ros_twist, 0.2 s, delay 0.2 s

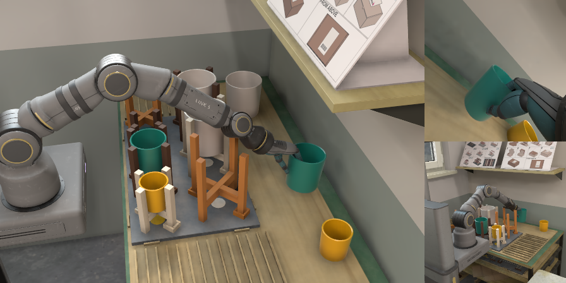R 715 -15 115, 23 -4 -97, 96 -17 24, 0, tips 11 34 105, 20 45 106, 6 48 106. Base. Camera 314 -929 929, 16 79 -59, 98 -21 -1

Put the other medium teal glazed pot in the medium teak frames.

twist: {linear: {x: -0.075, y: 0.074, z: 0.208}, angular: {x: 0.00, y: 0.01, z: 0.02}}
gripper: {position: 0.000}
thumb: {thumb_x: 0.000, thumb_y: 0.000, thumb_z: 0.000}
index: {index_x: 0.000, index_y: 0.000, index_z: 0.000}
middle: {middle_x: 0.000, middle_y: 0.000, middle_z: 0.000}
cmd_vel: {linear: {x: 0.000, y: 0.000}, angular: {z: 0.00}}
